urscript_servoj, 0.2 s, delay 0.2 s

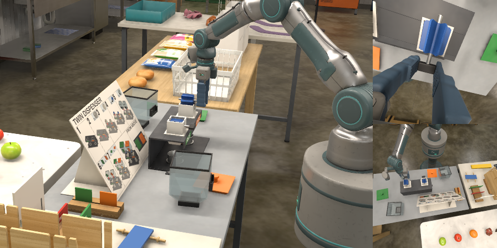R joints 27 48 75 0 56 144, 624 -303 183, 0 0 -100, 16 -99 0, 34. Torso joints 203. Base. Camera -29 1536 888, 34 -86 -38, -92 -38 4
servoj([0.4702, 0.8441, 1.3174, -0.0069, 0.9783, 2.5154])
rq_move(158)
set_torso([0.203])
set_base([0.000, 0.000, 0.0000])

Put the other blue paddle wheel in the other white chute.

servoj([0.4708, 0.8576, 1.3215, -0.0064, 0.9596, 2.5142])
rq_move(255)
set_base([0.000, 0.000, 0.0001])
